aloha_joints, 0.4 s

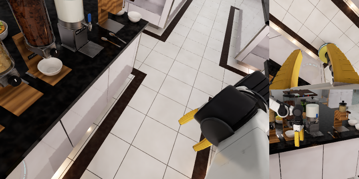R joints -19 29 121 4 90 14, 574 202 1218, -2 7 -100, 9 -99 -7, 71. Torso joints 333. Camera 260 107 1681, 32 53 -79, 93 -31 17
[-0.324, 0.514, 2.119, 0.070, 1.565, 0.238, 0.64, 0.333]

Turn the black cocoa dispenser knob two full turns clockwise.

[-0.397, 0.528, 2.206, 0.343, 1.555, 0.009, 0.54, 0.333]
